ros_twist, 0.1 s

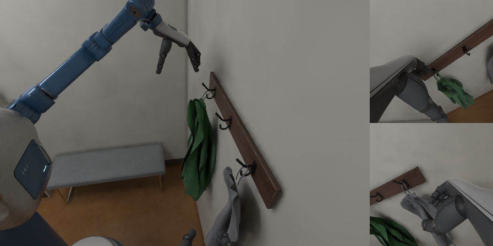R 789 -386 1579, 24 86 -46, 97 -25 4, 56, tips 22 28 177, 30 105 178, 6 105 178, -18 106 172, -39 108 155. L 797 222 1791, 0 0 -100, -100 0 0, 136, tips 21 15 175, 30 -148 177, 6 -149 178, -18 -150 173, -40 -147 146. Camera 698 -612 2191, 12 76 -64, 99 -16 -1

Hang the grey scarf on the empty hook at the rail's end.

finished: true
